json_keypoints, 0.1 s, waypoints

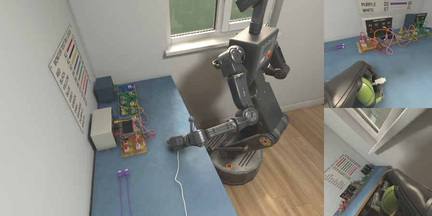R 277 -83 130, 0 100 -9, 100 0 -1, 9, tips 18 30 106, 18 64 108, 7 44 74, -10 40 66, -21 39 60. L 114 601 -3, 41 -35 -84, -66 -75 0, 4, tips 18 -33 106, 18 -59 108, 6 -45 63, -10 -41 57, -22 -41 51. Base. Camera -395 1148 898, 56 -52 -65, -73 -68 -9
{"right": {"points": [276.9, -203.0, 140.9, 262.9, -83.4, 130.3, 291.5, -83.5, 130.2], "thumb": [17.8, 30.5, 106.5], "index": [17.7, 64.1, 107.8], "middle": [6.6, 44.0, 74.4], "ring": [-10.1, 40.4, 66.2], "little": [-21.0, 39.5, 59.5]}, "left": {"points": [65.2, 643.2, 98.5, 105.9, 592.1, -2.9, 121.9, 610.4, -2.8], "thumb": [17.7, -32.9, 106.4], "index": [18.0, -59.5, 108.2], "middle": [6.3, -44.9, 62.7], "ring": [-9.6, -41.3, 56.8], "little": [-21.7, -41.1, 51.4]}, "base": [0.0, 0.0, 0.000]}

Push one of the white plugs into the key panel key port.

{"right": {"points": [276.8, -202.3, 141.0, 262.7, -82.7, 130.5, 291.4, -82.8, 130.3], "thumb": [17.8, 29.5, 106.4], "index": [17.8, 64.2, 108.2], "middle": [6.6, 44.1, 74.5], "ring": [-10.5, 40.4, 67.2], "little": [-21.4, 39.6, 58.4]}, "left": {"points": [65.1, 643.0, 101.0, 107.2, 593.4, -0.4, 120.3, 608.6, -0.4], "thumb": [18.4, -45.3, 100.3], "index": [20.4, -46.9, 101.2], "middle": [6.3, -44.4, 63.0], "ring": [-9.7, -41.2, 56.8], "little": [-21.4, -41.4, 51.0]}, "base": [0.4, 0.6, 0.000]}
